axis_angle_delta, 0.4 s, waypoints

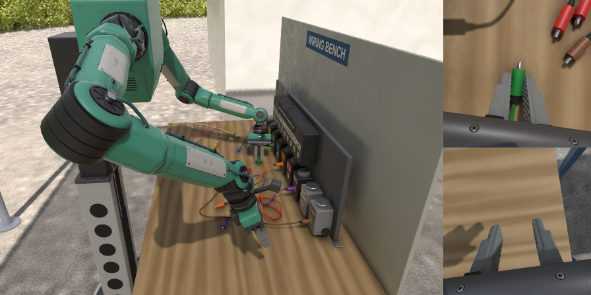R 428 -454 174, 43 0 -90, 0 -100 0, 36. L 543 253 26, -8 -41 -91, -99 16 1, 15. Base. Camera 280 -1105 755, 6 90 -44, 100 -7 -2

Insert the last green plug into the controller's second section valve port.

right position: 0.0 0.0 0.0; rotation: -0.96 -0.28 -0.04 0.1
left position: -0.1 -1.4 7.9; rotation: -0.02 0.00 1.00 13.4; gripper: 0.0
base: 0.0 0.0 0.0
